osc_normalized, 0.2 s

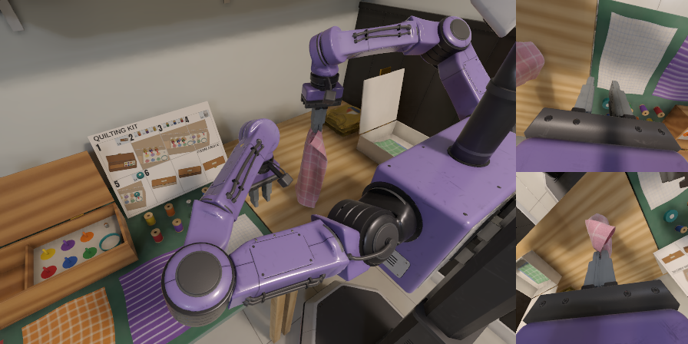R 382 72 322, 0 0 -100, 40 92 0, 2. L 347 287 180, 0 0 -100, -1 100 0, 29. Base. Camera -65 541 717, 64 -38 -67, -53 -85 -2

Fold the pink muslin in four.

[0.000, 0.000, 0.000, 0.000, 0.000, 0.000, 0.94, 0.000, 0.000, 0.000, 0.000, 0.000, 0.000, 0.39, 0.000, 0.000, 0.000]
